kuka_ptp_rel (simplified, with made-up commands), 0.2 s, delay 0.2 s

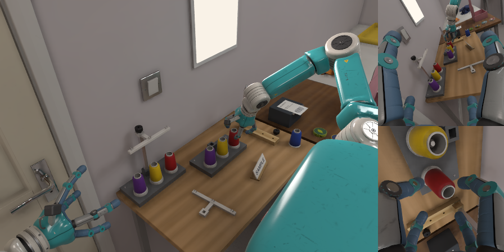R joints 113 85 -122 121 -108 57 -52, 470 -398 123, 40 -18 -90, 35 -88 33, 65, tips 0 -39 123, 39 0 124, 0 39 123, -38 0 123. L joints 41 39 13 96 -62 89 -111, 462 245 325, 5 -99 -11, -94 -9 33, 126, tips 0 73 123, 73 0 123, 0 -73 123, -73 0 123. Torso joints 386. Base. Camera 5 450 821, 53 -62 -58, -79 -61 -5

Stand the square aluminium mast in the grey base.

R: PTP_REL {A1 2.55, A2 0.21, A3 -0.24, A4 -10.03, A5 10.43, A6 4.04, A7 -7.88}
R: GRIP(66.4)
L: PTP_REL {A1 -0.06, A2 -0.03, A3 -0.01, A4 0.00, A5 -0.02, A6 0.01, A7 -0.06}
